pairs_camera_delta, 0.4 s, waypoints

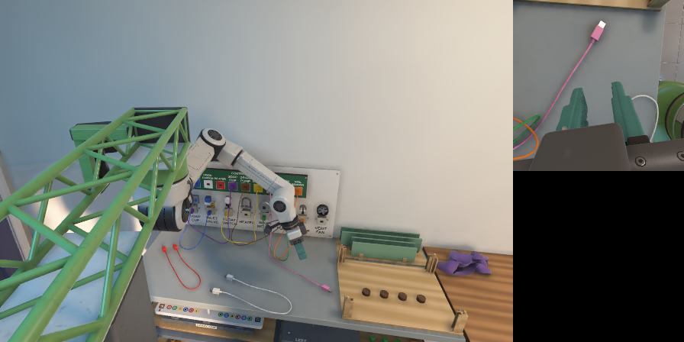R 169 306 1174, 35 89 29, 5 30 -95, 30. Base. Camera 930, 0 -91 -42

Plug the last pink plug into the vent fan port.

position x=+78 y=+79 z=+29 rotation rx=+6.9 ry=+27.2 rz=+8.9 | base forward=+0 left=+0 turn_left=+0.0
